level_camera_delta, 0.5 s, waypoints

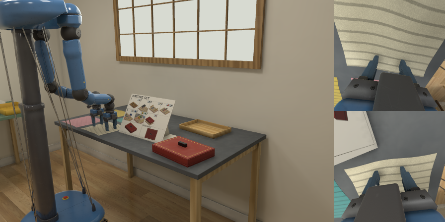R -427 635 2010, 0 100 0, -70 0 -72, 60. L -554 635 2130, 0 100 -1, -69 0 -72, 60. Base. Camera 654, 0 25 97, 100 2 0

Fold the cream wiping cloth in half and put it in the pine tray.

R500507500 L500507500 B500500500
